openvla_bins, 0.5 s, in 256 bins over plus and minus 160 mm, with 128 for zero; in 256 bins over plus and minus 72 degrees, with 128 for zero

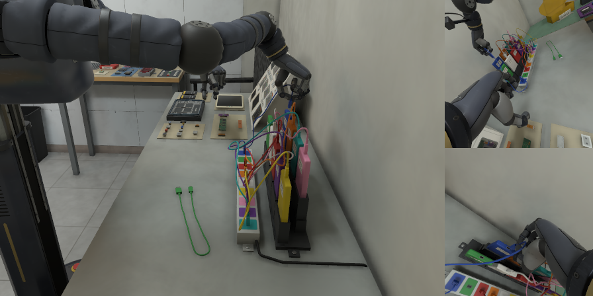R 195 -131 954, -5 92 40, 100 6 -1, 0, tips 17 37 107, 19 52 109, 6 45 63, -10 42 56, -22 42 51. L -44 -179 1177, 1 98 20, -50 -17 85, 45, tips 15 -6 120, 15 -88 121, 6 -44 74, -10 -40 66, -22 -39 60. Base. Camera 1265, 1 -90 -44

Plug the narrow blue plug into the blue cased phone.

127 132 131 135 136 122 0 128 128 128 128 128 128 128 128 128 128 128 128 128 128 128 128 128 128 128 128 128 118 128 128 128 128 128 128 128 128 128 128 128 128 128 128 128 128 128 128
